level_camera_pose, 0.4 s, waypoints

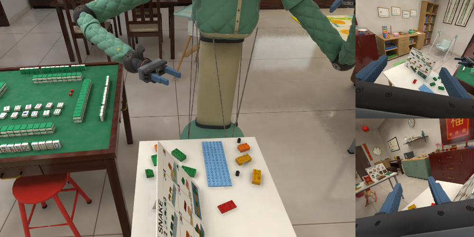R -23 472 837, 75 -2 -66, -66 2 -75, 55. L 559 249 877, -68 15 -72, -71 11 70, 110. Camera 852, 0 62 79, 100 0 0
R494618459575498434434502425055 L640562469432515428429511570110

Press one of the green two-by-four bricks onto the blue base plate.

R500658457567534434428506431055
